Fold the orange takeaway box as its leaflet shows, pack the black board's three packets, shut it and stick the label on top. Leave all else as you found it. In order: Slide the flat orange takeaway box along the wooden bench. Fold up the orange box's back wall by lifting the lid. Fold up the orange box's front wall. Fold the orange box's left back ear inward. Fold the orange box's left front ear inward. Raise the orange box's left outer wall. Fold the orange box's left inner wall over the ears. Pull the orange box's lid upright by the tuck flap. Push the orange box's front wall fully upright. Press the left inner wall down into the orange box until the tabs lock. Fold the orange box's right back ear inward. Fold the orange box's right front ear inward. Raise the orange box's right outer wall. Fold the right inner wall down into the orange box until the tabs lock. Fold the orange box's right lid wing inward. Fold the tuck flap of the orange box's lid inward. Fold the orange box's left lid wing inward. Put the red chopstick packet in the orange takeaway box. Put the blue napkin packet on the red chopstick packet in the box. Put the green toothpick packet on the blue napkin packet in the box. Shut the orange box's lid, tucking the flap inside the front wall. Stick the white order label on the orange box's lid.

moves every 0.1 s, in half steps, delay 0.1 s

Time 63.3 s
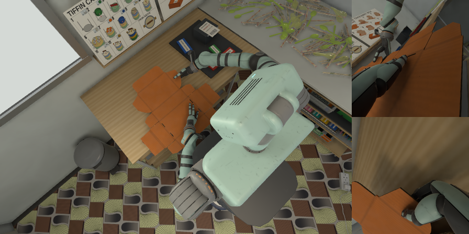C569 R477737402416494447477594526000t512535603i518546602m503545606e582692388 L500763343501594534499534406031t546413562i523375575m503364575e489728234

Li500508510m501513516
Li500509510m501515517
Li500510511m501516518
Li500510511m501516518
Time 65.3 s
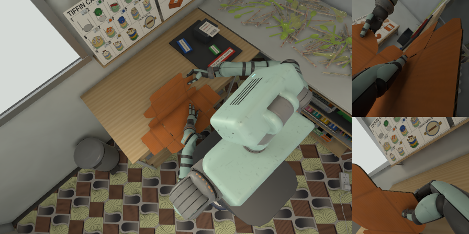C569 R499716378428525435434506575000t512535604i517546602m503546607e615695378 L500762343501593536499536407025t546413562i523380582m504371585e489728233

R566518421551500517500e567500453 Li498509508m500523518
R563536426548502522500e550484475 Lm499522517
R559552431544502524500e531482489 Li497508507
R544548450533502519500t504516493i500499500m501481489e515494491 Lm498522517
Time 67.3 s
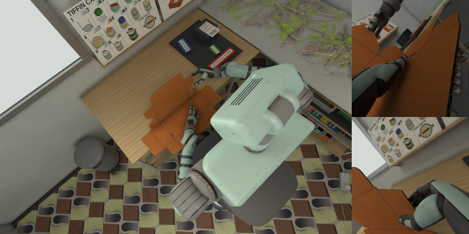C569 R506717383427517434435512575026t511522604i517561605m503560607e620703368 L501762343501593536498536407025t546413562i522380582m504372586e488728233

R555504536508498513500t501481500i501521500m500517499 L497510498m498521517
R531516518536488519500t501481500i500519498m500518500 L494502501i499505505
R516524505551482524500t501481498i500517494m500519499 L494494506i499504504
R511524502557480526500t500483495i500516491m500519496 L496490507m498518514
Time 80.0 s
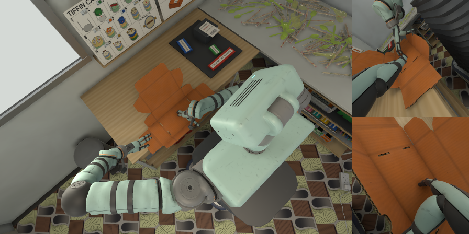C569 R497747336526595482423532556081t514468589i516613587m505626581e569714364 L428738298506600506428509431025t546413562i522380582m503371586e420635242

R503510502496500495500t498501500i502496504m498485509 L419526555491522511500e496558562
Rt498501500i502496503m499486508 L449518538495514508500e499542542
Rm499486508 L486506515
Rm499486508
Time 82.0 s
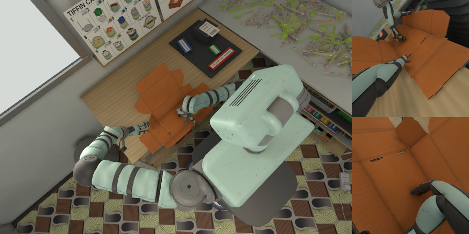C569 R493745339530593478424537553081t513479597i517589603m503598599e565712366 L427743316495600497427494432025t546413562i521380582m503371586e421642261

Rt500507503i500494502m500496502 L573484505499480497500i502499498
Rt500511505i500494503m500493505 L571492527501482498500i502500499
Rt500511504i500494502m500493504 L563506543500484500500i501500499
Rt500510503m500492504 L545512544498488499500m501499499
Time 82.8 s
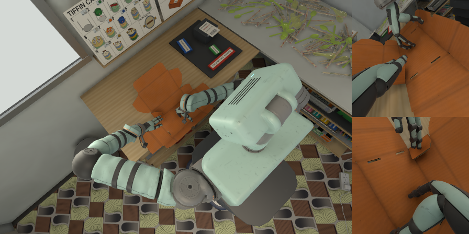C569 R492745340532592478424539552076t513498604i517579607m504594601e563711366 L445742322497600496442495419025t546413562i522380581m504371586e422637265

Rm499497504 L457494405510500492500
Ri500504499m499496505 L474504402513498492500m500501500
L502516406517494489500
Rm500494504 L525526407518492488500
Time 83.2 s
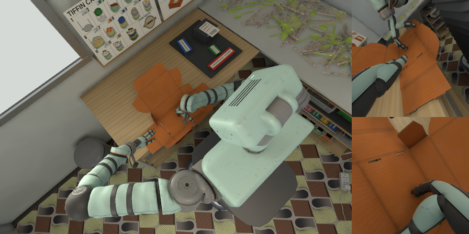C569 R492744340531592478424538553081t513488602i518591603m503595602e563711366 L437742303503600505442506419025t546413562i522380581m504371585e420642239

Rm500494504 L538530408518490488500
Rm500494504 L549530415517490489500m500500501
Rm500493504 L564530427515490491500
Rm500493504 L579526456514490493500m500500501
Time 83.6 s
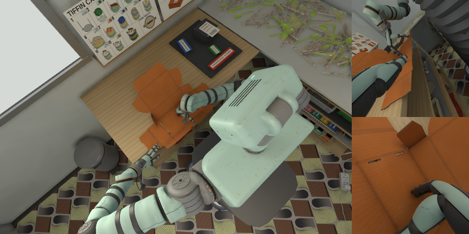C569 R492744340531593479424538553081t513487602i518591603m503594604e563711366 L446749281512597521450524416025t546413562i522380581m504371585e426651214

L583518509509492494500
Rm500492504 L560508547
L509494556497504501500
Rm500491503 L472484558495510504500
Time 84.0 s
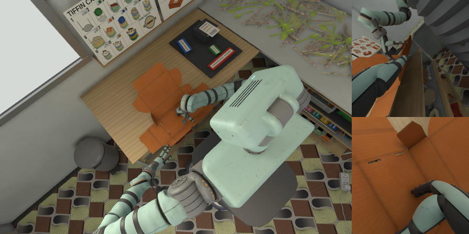C569 R492744340531593479424537553081t513487602i518591603m503594604e563711366 L460752282514595527455530416025t546413562i523379580m504371586e429661208

L468486567490514505500i497503505m500499499
Rm502490503 L478490574486518507500i496505507m501500500
Rm502490503 L495494578483526511500i495506509
L508496575481532514500i492505507e470456645
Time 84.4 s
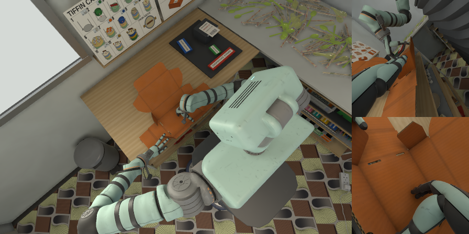C569 R491744340532592478424539553081t512487602i518591603m502592604e563711366 L454747297517596524443529423031t546413562i531374572m499365578e423657223

Rm502492503 L519498562479538517500i491507510m506505507e483448654
Rm502493503 L518498545481536518500i490508513m507506508
L507500522487520513500i490512516m506506507
L488502492493502507500i490512516m502502503
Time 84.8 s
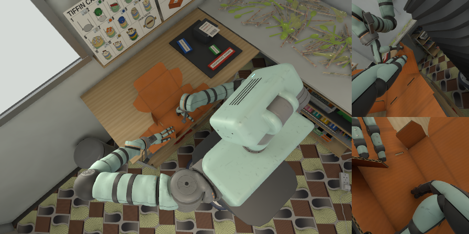C569 R491744341532592478424539553081t513487602i518591603m504591604e563711366 L458746310514598511423518439029t546413562i527372571m504371585e419649251

Rm501494503 L460500462498492503500i490512515m499500500
Rt500500501 L441500440500488500500i491514517
Rm500495502 L436498434503486495500i500505505
L439500432508484491500i504497497
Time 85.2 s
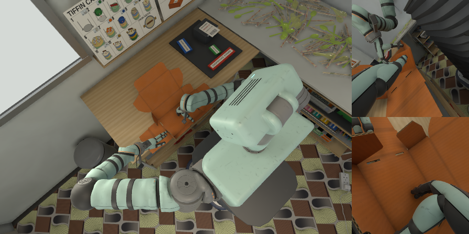C569 R492744341531592479424538553081t513487602i518591603m503590605e563711366 L449746301514598513427520435022t546413562i517384586m504372586e419647244

Rm501496502 L443504430515480488500i505495495
L447510427519478486500i504496496
L451516425521478483500
Rm502496503 L461514436520482484500
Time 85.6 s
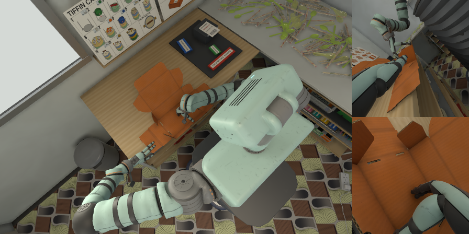C569 R492744340531592479424538553081t513487603i518591603m503591604e563711366 L436748285522594528440535428025t546413562i522380582m503371586e422651226

L480506468510490492500
L497500493
Rm502497503 L502498501500500500500
hold
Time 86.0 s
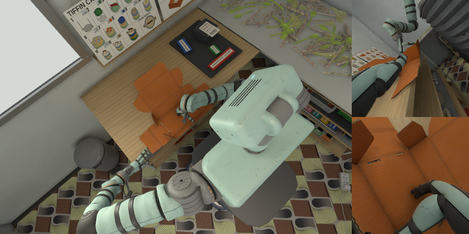C569 R492744340531592479424538553081t513487602i518591603m503591604e563711366 L432749279525590536447544427025t546413562i523380582m503371586e423655221

hold
Lt502501500
Lt517513505i499502502m500502501
Lt525539519i497506505m500507504
Rm502498503 Lt513568531i496508507m500511505
Rm502498502 Lt479587530i496508506m500514503
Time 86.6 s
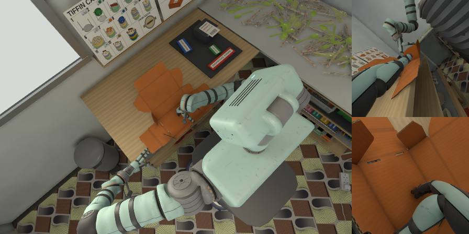C569 R492744340531593479424538553081t513487602i518591603m503591604e563711366 L432749279525590536447544427034t561425568i522382584m503374588e423655221

Lt445584512m500508501
Rm502499502 Lt449556498m500504499
Lt468529490m500503499
Lt488512492m500502500
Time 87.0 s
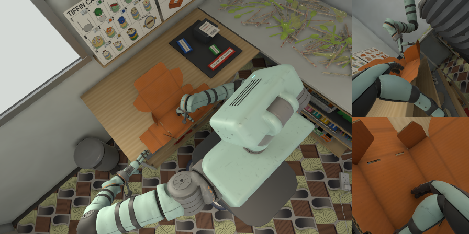C569 R492744340531593479424538553081t513487602i518591603m503591604e563711366 L432749279525590536447544427081t526520597i518390590m504387591e423655221

hold
R509514494 Lt498502497
R509502494
R509484494m502499502
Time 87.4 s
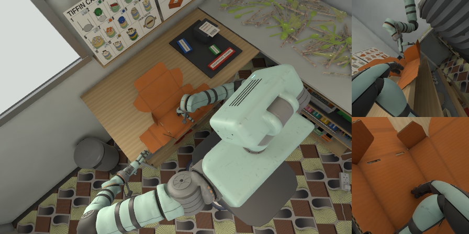C569 R492744340531592479424538553081t513487603i518591603m503591604e563711366 L432749279525590536447544427081t514531589i518390590m504389591e423655221

R507462497
R503446499m500500499
R503462499m499501498
hold
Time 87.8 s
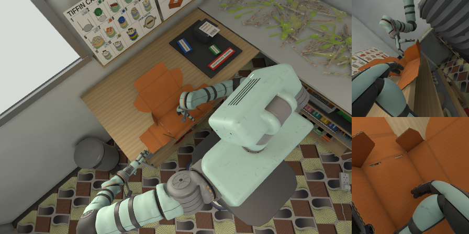C569 R492738340534591476425541552081t513487602i518591603m505591606e560708369 L432749279525590536447544427081t513531589i518390590m504389591e423655221

Rm499501499
R503498499
Rt499498499i500502499m499502499
R509498494502500501500t499492495i500508495m500508495
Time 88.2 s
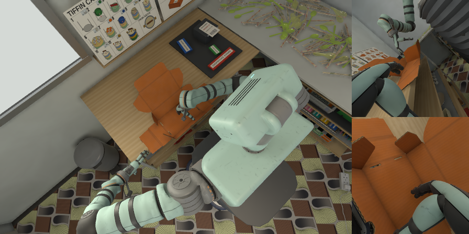C569 R493735340535591476426542552081t513487603i518591603m504592604e560707369 L432749279525590536447544427081t513531589i518390590m504389591e423655221

R515500491t501487492i500513491m500512492
R517500489501502503500t497485489i500517487m500514490
R518500488502502504500t500488490i500512490m500511491
R517500489m500508494
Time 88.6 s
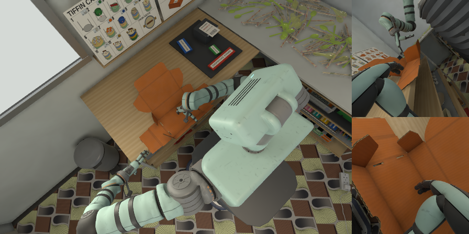C569 R495736338533591476425540553081t512473594i518606593m504605595e561708369 L432749279525590536447544427081t513531589i518390590m504389591e423655221

R517500489501500503500
R517500489502500504500
R517502489
R512516493502502504500
